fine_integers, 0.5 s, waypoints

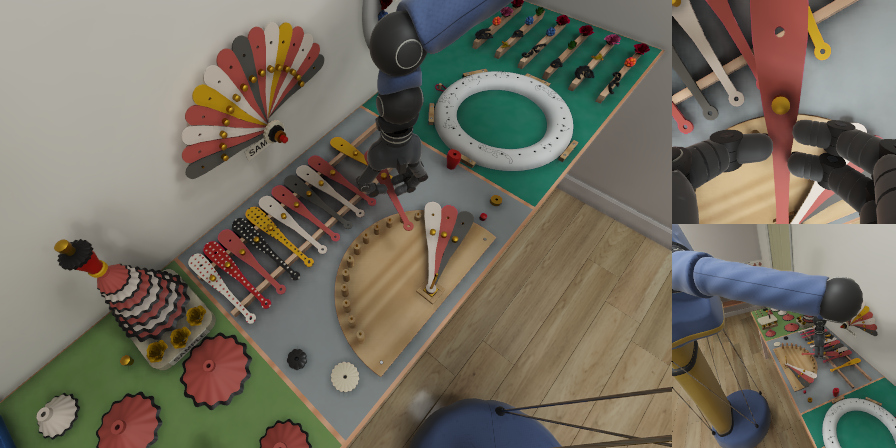R 677 -250 878, 2 -1 -100, -52 -86 0, 14, tips 0 -21 159, 15 16 160, -15 14 160. Base. Camera 377 166 1590, 40 -32 -86, -72 -69 -8
67743,-24963,87847,30227,-8395,284,1365,0,-2082,15867,1517,1637,16022,-1517,1430,15988,0,0,0

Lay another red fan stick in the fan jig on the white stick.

55956,-21718,87244,28675,-12734,112,0,0,-1891,15780,1517,1351,15903,-1517,1358,15956,-1,0,-2
